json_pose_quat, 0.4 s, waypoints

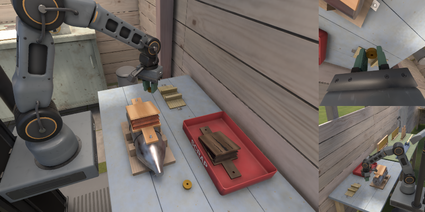R 455 128 133, 0 0 -100, -68 74 0, 26. Camera 290 -488 564, 24 73 -64, 95 -32 -1
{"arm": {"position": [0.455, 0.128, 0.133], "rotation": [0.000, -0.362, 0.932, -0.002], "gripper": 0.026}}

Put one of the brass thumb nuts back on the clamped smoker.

{"arm": {"position": [0.437, 0.110, 0.168], "rotation": [0.003, -0.702, 0.712, 0.000], "gripper": 0.000}}
